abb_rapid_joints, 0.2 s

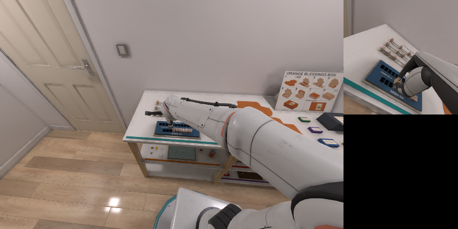R joints -43 -5 124 -46 39 47, 474 305 88, 1 -1 -100, 98 19 1, 7, tips 21 46 176, 22 83 178, 10 65 89, -15 60 80, -31 60 72. Torso joints 363. Base. Camera 19 179 633, 69 19 -70, 27 -96 0
MoveAbsJ [-42.6,-5.4,123.9,-46.2,39.3,46.9], vmax, fine, tool0;
g_MoveTo 6.5;
Set_thumb [21.5,46.2,176.3];
Set_index [22.3,83.5,178.0];
Set_middle [9.6,64.6,89.1];
Set_ring [-14.6,60.1,79.8];
Set_little [-31.4,59.7,72.1];
Set_torso [363.3];
Set_base [0.0,0.0,0.0];

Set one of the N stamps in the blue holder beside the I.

MoveAbsJ [-43.5,-5.6,124.6,-46.6,39.2,48.5], vmax, fine, tool0;
g_MoveTo 0.0;
Set_thumb [22.2,55.6,173.8];
Set_index [23.3,75.0,175.5];
Set_middle [9.5,64.6,88.9];
Set_ring [-14.1,59.6,80.4];
Set_little [-30.8,59.7,71.9];
Set_base [0.0,0.1,0.0];
